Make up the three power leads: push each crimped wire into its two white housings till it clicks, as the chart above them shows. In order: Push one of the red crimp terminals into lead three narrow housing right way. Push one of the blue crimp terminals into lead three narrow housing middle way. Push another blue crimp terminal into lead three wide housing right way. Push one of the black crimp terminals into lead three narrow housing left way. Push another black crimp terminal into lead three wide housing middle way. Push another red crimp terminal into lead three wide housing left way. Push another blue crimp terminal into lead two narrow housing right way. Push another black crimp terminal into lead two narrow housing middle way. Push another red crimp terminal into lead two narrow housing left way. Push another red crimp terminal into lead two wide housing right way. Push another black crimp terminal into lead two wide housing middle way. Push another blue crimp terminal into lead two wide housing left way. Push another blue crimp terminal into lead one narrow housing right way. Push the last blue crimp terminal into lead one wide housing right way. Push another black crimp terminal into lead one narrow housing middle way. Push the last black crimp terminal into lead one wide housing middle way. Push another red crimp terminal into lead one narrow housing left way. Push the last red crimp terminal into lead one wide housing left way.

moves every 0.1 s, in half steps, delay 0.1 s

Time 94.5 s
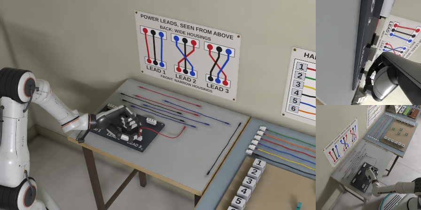C541 R466806559582536456548496587000t523554654i526577657m509564588r486562579l468560572e381693503

R501498498t501495500i499511500m500497510l500499505
R497496501i499510500m500498512r500497510l500498504
R493494503i500501500m499500509r500499506l501498506
R484484507i500497500m499501506r500501505
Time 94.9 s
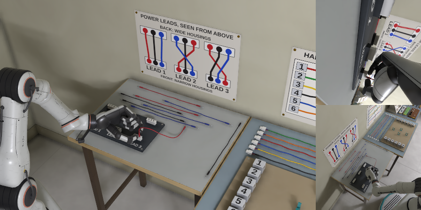C541 R465806559582536456548496587005t524548654i525588657m509561598r486559585l468558577e381692503

R478472513502500501500r500500503l500500504
R477456519505500508500m500500502r500500503l500500502
R480442525507500516500m500500502r500499502l501500502
R494432529513500529500r500499502
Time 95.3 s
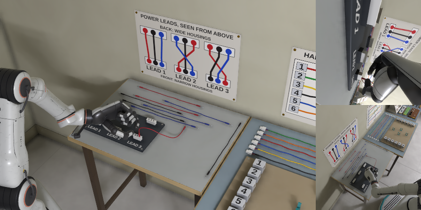C541 R461800562582538457548496587004t524548654i525586657m509562604r486559591l469557582e378690499

R510428534521500543500l501499501
R520440540525498548500r500499501l500499501
R523454547526498546500l500499501
R524472545522498541500
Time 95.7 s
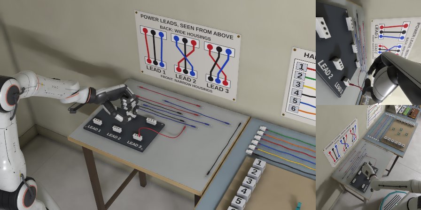C541 R461788570568564463549498587004t524548654i525586657m509561605r486557593l470556584e376685483

R524480542522498537500
R521490538522498534500
R521492536520500533500
R522496534518500532500
